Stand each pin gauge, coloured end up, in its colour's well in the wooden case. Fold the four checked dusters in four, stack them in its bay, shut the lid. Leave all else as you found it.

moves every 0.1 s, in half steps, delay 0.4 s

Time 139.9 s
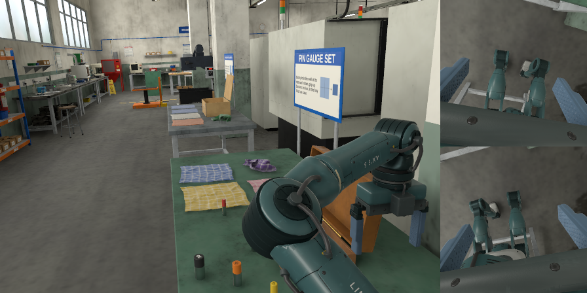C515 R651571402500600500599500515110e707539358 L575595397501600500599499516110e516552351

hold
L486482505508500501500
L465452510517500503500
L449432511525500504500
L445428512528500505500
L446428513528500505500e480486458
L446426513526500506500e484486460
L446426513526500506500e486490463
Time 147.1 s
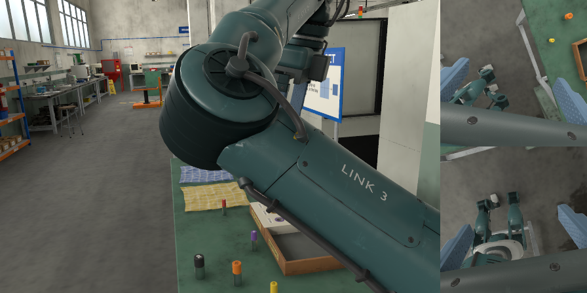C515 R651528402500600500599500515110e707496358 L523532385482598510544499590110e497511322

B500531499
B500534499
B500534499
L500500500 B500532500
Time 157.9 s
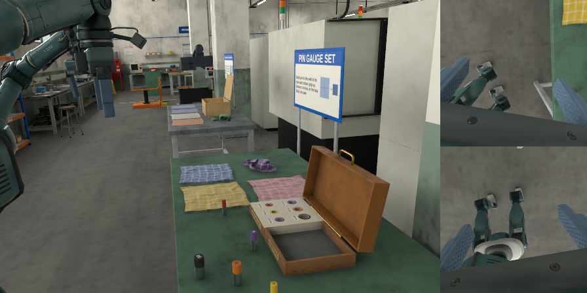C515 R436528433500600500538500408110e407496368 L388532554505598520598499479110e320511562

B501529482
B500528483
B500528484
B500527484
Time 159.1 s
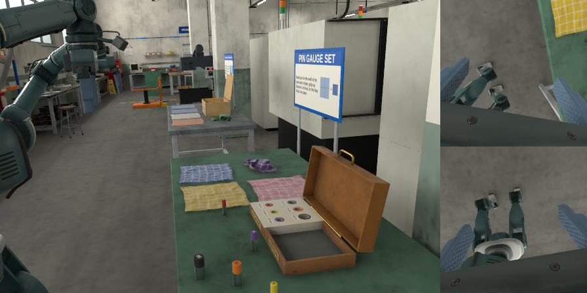C515 R422528451500600500525500403110e383496391 L392532577508598519594499465110e327511596

B500520488
B501519489
B501517490
B500516490
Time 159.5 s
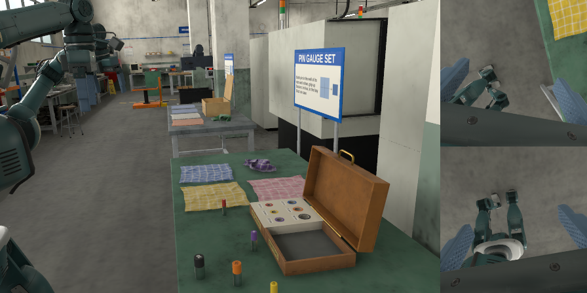C515 R418528456500600500521500402110e378496398 L394532584509598519592499461110e329511605

B500516490
B500515491
B500514492
B500512493
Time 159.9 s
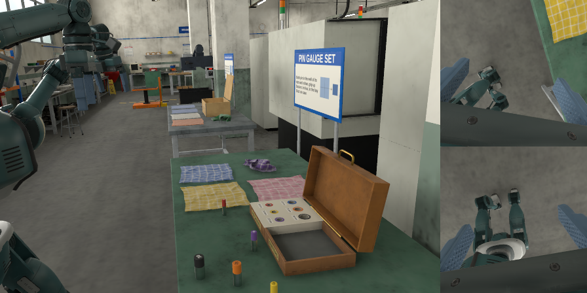C515 R417528460500600500518500402110e374496403 L395532588509598519591499459110e332511612

B500511493
B500511494
B500510494
B500509495
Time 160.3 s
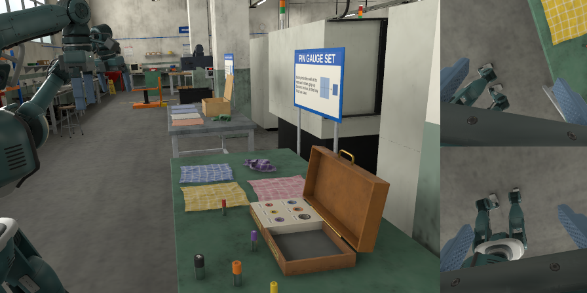C515 R414528464500600500515500401110e371496408 L397532593510598519590499456110e334511617

B500508495
B500507496
B500505496
B500504497
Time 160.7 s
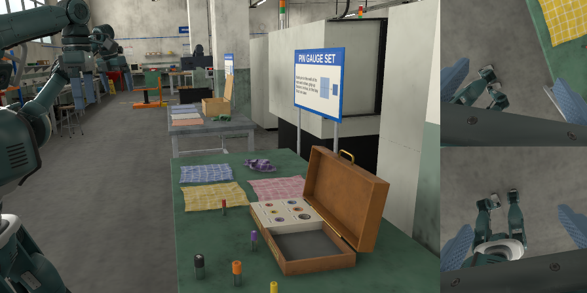C515 R413528467500600500513500401110e368496411 L398532595510598518589499455110e335511621

B500504498
hold
B500502499
hold
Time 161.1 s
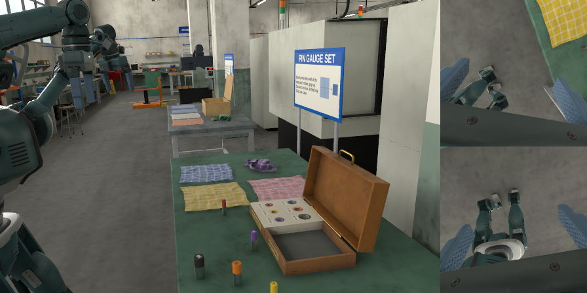C515 R412528468500600500512500401110e367496413 L398532597510598518589499454110e336511623

hold
hold
B501500500
B506501500
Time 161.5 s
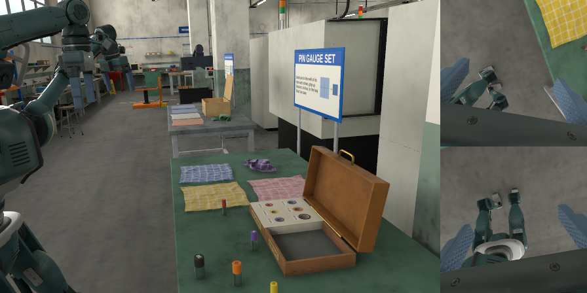C515 R412528469500600500512500401110e367496414 L399532597510598518588499453110e336511624

B515504501
B526506501
B537509502
B546510502
B554512502
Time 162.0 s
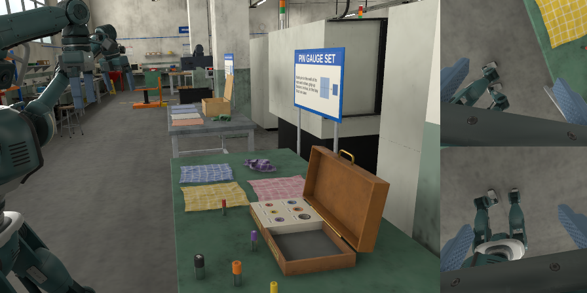C515 R413528469500600500512500401110e369496414 L400531598511598518588499453110e339511625

B559513502
B563515503
B566516503
B567516503
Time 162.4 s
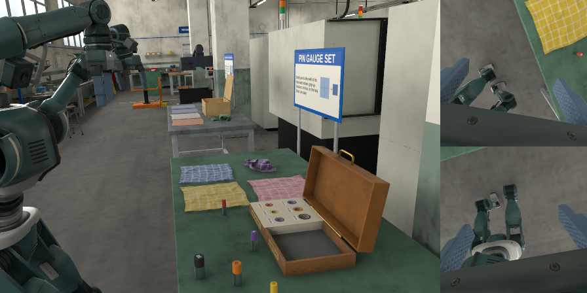C515 R429528475500600500513500401110e387496421 L415532604510598518589499454110e356511631

B567515503
B564514503
B559513503
B553512502
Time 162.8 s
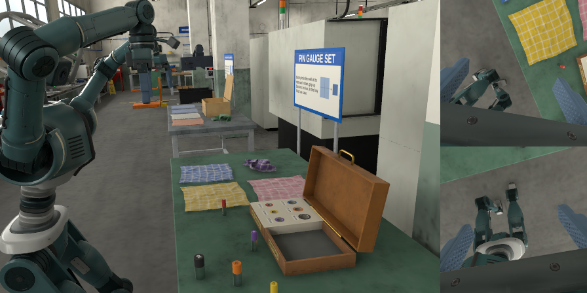C515 R456528486500600500513500401110e415496432 L441532615510598518589499455110e381511642

B546511502
B538509501
B528506501
B517504501
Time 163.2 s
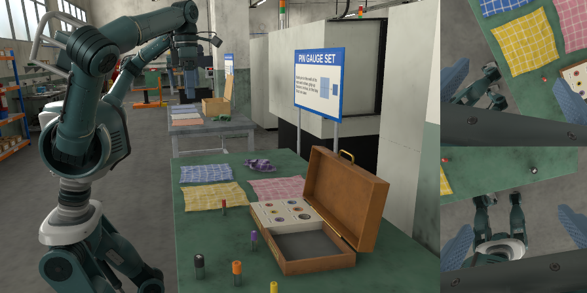C515 R482529497499600500514500401110e440496442 L466532625510598518590500455110e405511651

B507502501
hold
hold
hold
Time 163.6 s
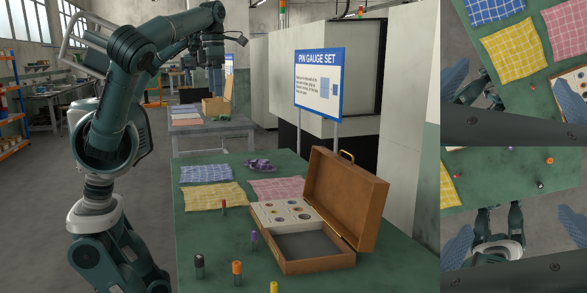C515 R497529503499600500515500401110e453496447 L480532631509598518590500456110e417511656

hold
hold
hold
hold
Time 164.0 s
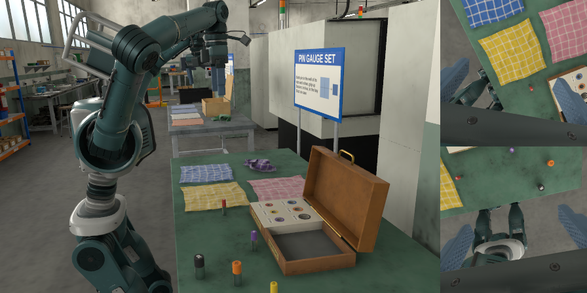C515 R497528503500600500515500401110e453496447 L480532631510598519590499456110e417511656

R501538487500496497460e508524470
R502578474503492493460e514548444
R503596466503490493460e510554434
R504594468503488493460
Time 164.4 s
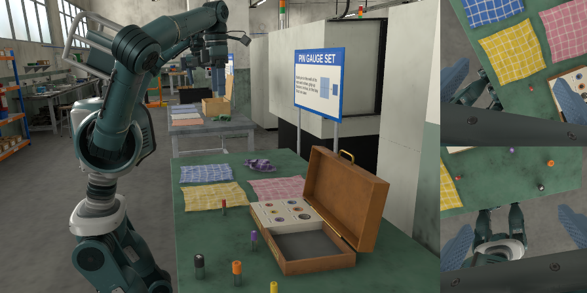C515 R497528503500600500515500401110e453496447 L480532632510598519590499456110e417511656

R502592472503488493465e509562443
R502592472504490492500e505568445
R503592469504490492500e499562450
R503592469501490492500e492556454
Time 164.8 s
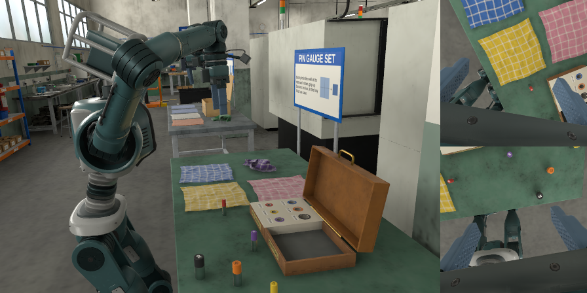C515 R497546497504600502522501402083e455506435 L480531631510598519590499456110e417511656

R501592470501490492500e490556458
R503594469503490493500e487560460
R503592469503488493500e488566462
R503592469503488493500e486574463
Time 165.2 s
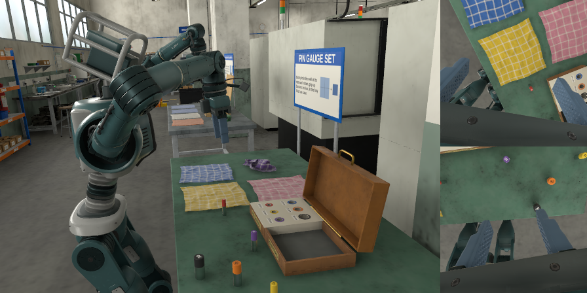C515 R498566491510599505529501404057e455520424 L480532631510598519590499456110e417511656

R502592472501490492500e483574465
R502594472501490492500e479574470
R502592472503490490500
R503592469504490492500
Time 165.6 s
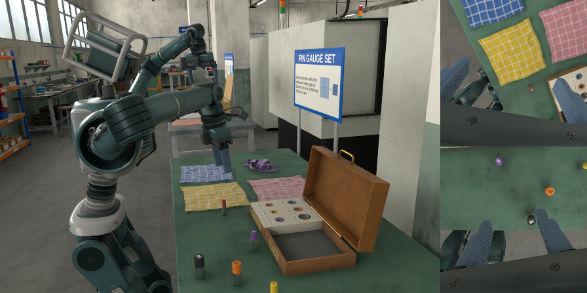C515 R498586484515599507537501407057e452534416 L480532631510598518590499456110e417511656

R504592471503490493500
R498590472503490493500
R475580478501494494500
R451568486
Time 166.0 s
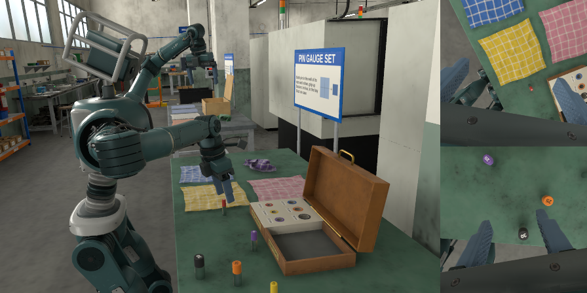C515 R498609477520597511545501411057e446548410 L480532631510598518590499456110e417511656

R440562491
R440562491
R439562489e459514490
R442558490e465504492
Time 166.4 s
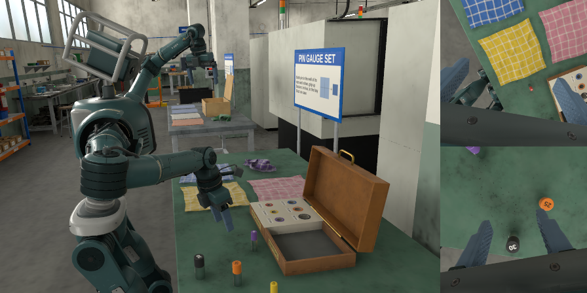C515 R493623474523597512548500412057e438556407 L480532631510598518590499456110e417511656

R464536494e482498495
R487514499e496500498
Re502500499
hold
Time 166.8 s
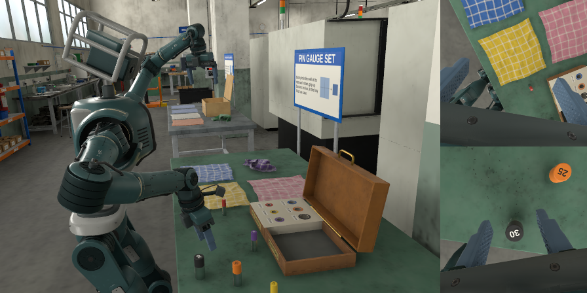C515 R480636472523597512548500412057e429559405 L480532631510598519590499456110e417511657

hold
R499512498
R498526497501500502500
R496534498
